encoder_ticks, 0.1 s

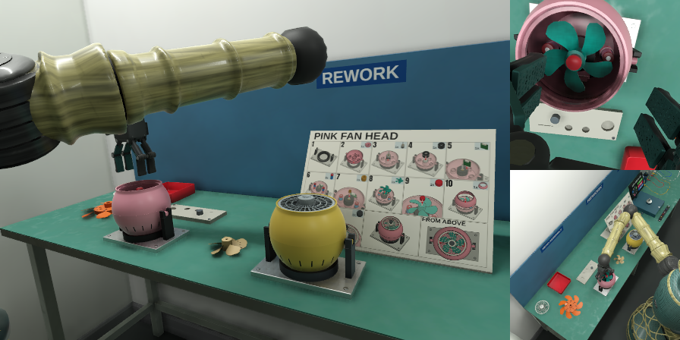R joints 114 71 70 133 97 87 -70, 526 -303 191, 0 0 -100, 76 65 0, 99. Torso joints 627. Base. Camera -431 -467 366, 96 -18 -21, -19 -98 -7
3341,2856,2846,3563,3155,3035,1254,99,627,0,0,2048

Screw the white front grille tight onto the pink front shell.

3320,2799,2856,3492,3158,3021,1226,59,627,0,0,2048
